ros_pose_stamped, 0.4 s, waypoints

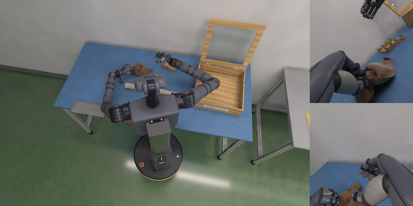R 590 -133 1072, 27 84 -47, 96 -26 9, 40, tips 15 20 124, 21 74 125, 4 75 125, -13 75 121, -27 77 109. L 640 69 909, 28 -60 -75, -32 68 -66, 0, tips 16 -38 125, 23 -50 126, 4 -50 125, -12 -47 122, -28 -49 110. Base. Camera -489 67 2341, 46 -7 -88, -21 -98 -4
right_pose: {position: {x: 0.5900, y: -0.1331, z: 1.0720}, orientation: {x: -0.665, y: -0.539, z: -0.432, w: 0.283}}
right_gripper: {position: 0.0397}
right_thumb: {thumb_x: 0.0153, thumb_y: 0.0196, thumb_z: 0.1241}
right_index: {index_x: 0.0214, index_y: 0.0738, index_z: 0.1249}
right_middle: {middle_x: 0.0036, middle_y: 0.0749, middle_z: 0.1254}
right_ring: {ring_x: -0.0127, ring_y: 0.0747, ring_z: 0.1215}
right_little: {little_x: -0.0274, little_y: 0.0768, little_z: 0.1090}
left_pose: {position: {x: 0.6398, y: 0.0685, z: 0.9092}, orientation: {x: -0.204, y: 0.914, z: -0.343, w: 0.077}}
left_gripper: {position: 0.0000}
left_thumb: {thumb_x: 0.0160, thumb_y: -0.0383, thumb_z: 0.1249}
left_index: {index_x: 0.0232, index_y: -0.0500, index_z: 0.1256}
left_middle: {middle_x: 0.0035, middle_y: -0.0496, middle_z: 0.1253}
left_ring: {ring_x: -0.0123, ring_y: -0.0473, ring_z: 0.1220}
left_little: {little_x: -0.0279, little_y: -0.0488, little_z: 0.1096}
base: {forward: 0.0000, left: 0.0000, turn_left: 0.000}

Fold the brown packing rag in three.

right_pose: {position: {x: 0.5897, y: -0.1330, z: 1.0723}, orientation: {x: -0.665, y: -0.539, z: -0.433, w: 0.283}}
right_gripper: {position: 0.0396}
right_thumb: {thumb_x: 0.0154, thumb_y: 0.0194, thumb_z: 0.1241}
right_middle: {middle_x: 0.0036, middle_y: 0.0749, middle_z: 0.1246}
right_little: {little_x: -0.0274, little_y: 0.0769, little_z: 0.1090}
left_pose: {position: {x: 0.6455, y: 0.0674, z: 0.9689}, orientation: {x: -0.238, y: 0.911, z: -0.325, w: 0.085}}
left_thumb: {thumb_x: 0.0172, thumb_y: -0.0582, thumb_z: 0.1172}
left_index: {index_x: 0.0203, index_y: -0.0387, index_z: 0.1208}
left_middle: {middle_x: 0.0044, middle_y: -0.0446, middle_z: 0.1227}
